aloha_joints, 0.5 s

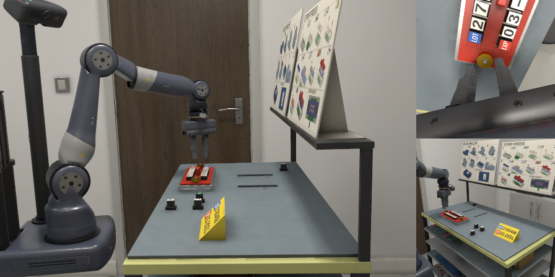R joints -21 23 79 0 78 90, 470 158 80, 0 0 -100, -93 -36 0, 29. Torso joints 363. Base. Camera 351 -1225 342, 11 98 -15, 99 -11 -4
[-0.367, 0.407, 1.378, 0.000, 1.357, 1.564, 0.26, 0.363, 0.000, 0.000, 0.000]

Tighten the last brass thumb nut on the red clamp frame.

[-0.394, 0.396, 1.339, 0.000, 1.409, 1.592, 0.62, 0.363, 0.000, 0.000, 0.000]
